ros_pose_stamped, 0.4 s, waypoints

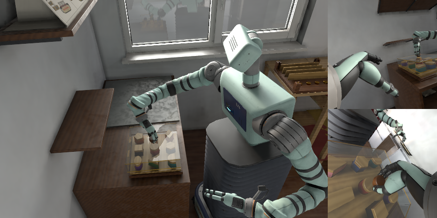R 466 -164 127, -3 5 -100, -29 96 6, 26, tips 14 19 104, 21 57 105, 5 58 105. L 309 248 163, 27 -74 -62, -84 14 -53, 81, tips 13 10 103, 18 -89 104, 3 -90 105. Base. Camera 610 668 1005, -20 -75 -63, -95 30 -6
right_pose: {position: {x: 0.4660, y: -0.1635, z: 0.1270}, orientation: {x: 0.146, y: -0.989, z: -0.027, w: 0.010}}
right_gripper: {position: 0.0256}
right_thumb: {thumb_x: 0.0141, thumb_y: 0.0193, thumb_z: 0.1044}
right_index: {index_x: 0.0207, index_y: 0.0574, index_z: 0.1052}
right_middle: {middle_x: 0.0055, middle_y: 0.0577, middle_z: 0.1053}
left_pose: {position: {x: 0.3089, y: 0.2480, z: 0.1632}, orientation: {x: 0.501, y: -0.747, z: 0.425, w: 0.105}}
left_gripper: {position: 0.0806}
left_thumb: {thumb_x: 0.0128, thumb_y: 0.0103, thumb_z: 0.1033}
left_index: {index_x: 0.0178, index_y: -0.0890, index_z: 0.1043}
left_middle: {middle_x: 0.0034, middle_y: -0.0895, middle_z: 0.1052}
base: {forward: 0.0000, left: 0.0000, turn_left: 0.000}

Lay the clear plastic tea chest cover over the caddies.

right_pose: {position: {x: 0.4628, y: -0.1579, z: 0.1203}, orientation: {x: 0.146, y: -0.989, z: -0.019, w: 0.008}}
right_gripper: {position: 0.0106}
right_thumb: {thumb_x: 0.0150, thumb_y: 0.0433, thumb_z: 0.0963}
right_index: {index_x: 0.0188, index_y: 0.0445, index_z: 0.1014}
right_middle: {middle_x: 0.0052, middle_y: 0.0452, middle_z: 0.0997}
left_pose: {position: {x: 0.3087, y: 0.2481, z: 0.1633}, orientation: {x: 0.501, y: -0.747, z: 0.425, w: 0.105}}
base: {forward: 0.0000, left: 0.0001, turn_left: 0.000}
